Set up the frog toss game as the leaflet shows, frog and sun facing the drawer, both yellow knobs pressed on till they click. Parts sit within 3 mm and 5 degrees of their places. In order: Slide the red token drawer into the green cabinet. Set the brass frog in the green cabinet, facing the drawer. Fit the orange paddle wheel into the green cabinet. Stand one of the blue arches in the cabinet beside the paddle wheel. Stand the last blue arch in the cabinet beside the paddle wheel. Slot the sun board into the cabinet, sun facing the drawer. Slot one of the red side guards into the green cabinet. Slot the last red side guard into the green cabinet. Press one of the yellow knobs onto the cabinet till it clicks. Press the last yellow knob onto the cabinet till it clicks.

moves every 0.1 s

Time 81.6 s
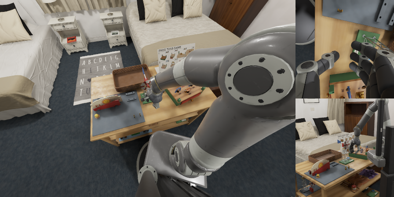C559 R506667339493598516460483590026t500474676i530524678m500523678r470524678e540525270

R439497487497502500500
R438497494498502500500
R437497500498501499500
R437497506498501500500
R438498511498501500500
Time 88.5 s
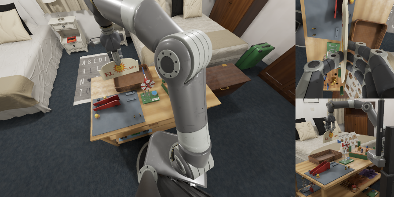C559 R455600377498600508462492592000t500488676i530511678m500510678r470511678e520539296

R543469519500499499500
R545474519500499499500
R547481521
R549487522501499499500
R551496523501499498500
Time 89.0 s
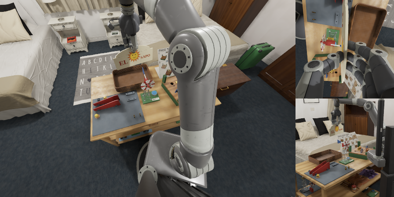C559 R480588388499600509460491591000t500488676i530511678m500510678r470511678e528538297

R551503523
R550508523500499499500
R550510523500498499500
R550511522
R550512522501499499500
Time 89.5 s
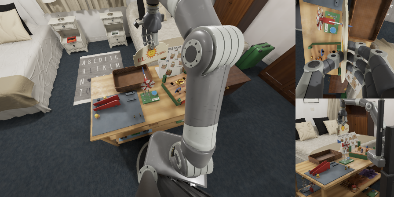C559 R508592401500600509458492591000t500488676i530511678m500510678r470511678e537539301

R550514522
R549515522501499499500
R548516522
R548517521
R549518521501499499500
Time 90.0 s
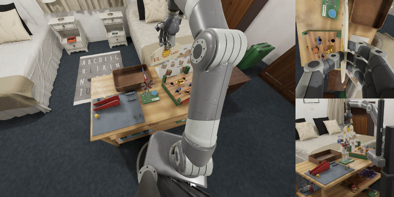C559 R536601413501600510457491590000t500488676i530511678m500510678r470511678e546544309

R548520521
R546523520
R543527519
R540533518501499499500e521518515
R536538516e520517513
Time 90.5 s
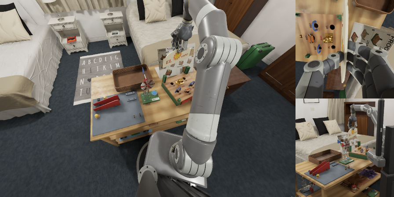C559 R561615424502599511455491589000t500488676i530511678m500510678r470511678e556554318

R527542512
R517542508
R507534503
R502523500
R500511499
